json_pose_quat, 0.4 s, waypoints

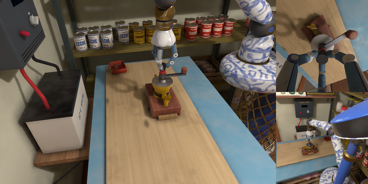R 593 162 215, 0 0 -100, -49 87 0, 24, tips 0 -19 146, 17 10 146, -18 11 146. Base. Camera 771 828 593, -9 -80 -60, -99 14 -5
{"arm": {"position": [0.593, 0.162, 0.215], "rotation": [0.001, 0.256, -0.967, 0.000], "gripper": 0.024, "thumb": [0.000, -0.019, 0.146], "index": [0.017, 0.010, 0.146], "middle": [-0.018, 0.011, 0.146]}, "base": [0.000, 0.000, 0.000]}

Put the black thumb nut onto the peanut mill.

{"arm": {"position": [0.593, 0.163, 0.211], "rotation": [-0.002, 0.252, -0.968, -0.002], "gripper": 0.009, "thumb": [0.000, -0.010, 0.142], "index": [0.006, 0.003, 0.140], "middle": [-0.008, 0.004, 0.141]}}
